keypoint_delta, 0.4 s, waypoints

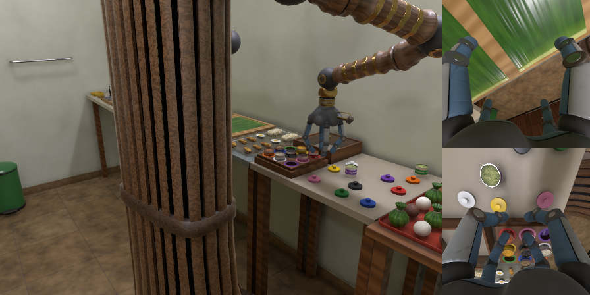R 400 481 1311, 0 100 0, -99 0 17, 54, tips 0 -36 179, 37 0 179, 0 37 179, -36 0 179. L -154 417 1958, 0 100 0, 71 0 -70, 195, tips 0 110 179, 110 0 179, 0 -110 179, -110 0 179. Base. Camera 581, -1 34 94, 100 2 0

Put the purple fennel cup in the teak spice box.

R603517451505500498496500500t500500500i500500499m500500500r500500500 L500500500 B500500500
